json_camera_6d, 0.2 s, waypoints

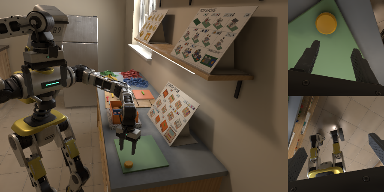R -326 -31 675, -7 93 37, -57 27 -78, 110. L -83 268 986, -8 92 38, -89 -23 38, 56. Base. Camera 697, 7 -93 -37
{"right": {"position": [-0.326, -0.031, 0.675], "rotation": [0.818, 0.265, -0.510, -0.570, 0.267, -0.777], "gripper": 0.110}, "left": {"position": [-0.083, 0.268, 0.986], "rotation": [-0.440, 0.308, -0.844, -0.895, -0.229, 0.383], "gripper": 0.056}, "base": [0.000, 0.000, 0.000]}

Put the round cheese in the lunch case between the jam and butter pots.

{"right": {"position": [-0.326, -0.031, 0.675], "rotation": [0.818, 0.266, -0.510, -0.571, 0.268, -0.776], "gripper": 0.110}, "left": {"position": [-0.073, 0.288, 0.957], "rotation": [-0.421, 0.311, -0.852, -0.904, -0.215, 0.369], "gripper": 0.056}, "base": [0.000, 0.000, 0.000]}
